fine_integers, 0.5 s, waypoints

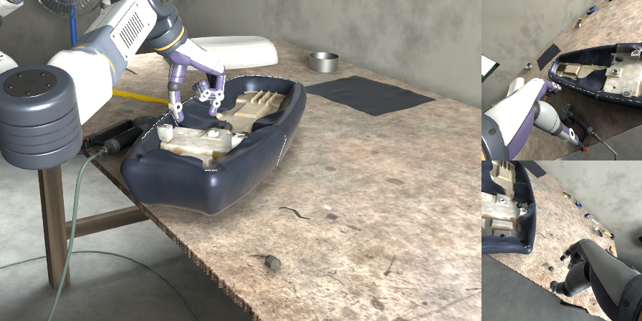R 503 -322 301, -1 0 -100, 100 1 -1, 32, tips 15 14 124, 15 78 125, 6 44 74, -10 40 66, -21 39 60. L 598 206 342, 0 0 -100, -100 0 0, 96, tips 15 12 123, 21 -106 124, 4 -106 125, -13 -107 122, -28 -104 102. Base. Camera -43 -1311 677, 50 78 -38, 84 -54 2
50324,-32187,30055,-22020,-22329,46,3189,1523,1414,12446,1545,7835,12532,608,4371,7435,-967,4027,6622,-2128,3908,5965,59808,20609,34194,-22204,22208,-25,9600,1506,1196,12310,2110,-10564,12424,402,-10617,12530,-1255,-10691,12154,-2815,-10436,10223,0,0,0

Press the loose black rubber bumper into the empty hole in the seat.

56563,-36855,20280,-21771,-22666,68,2970,1512,1588,12433,1447,7706,12526,609,4370,7473,-965,4024,6667,-2073,3926,5942,58612,27882,34214,-22215,22214,-1,9600,1502,1196,12310,2112,-10564,12424,402,-10617,12530,-1257,-10691,12154,-2816,-10435,10223,-1,-13,3
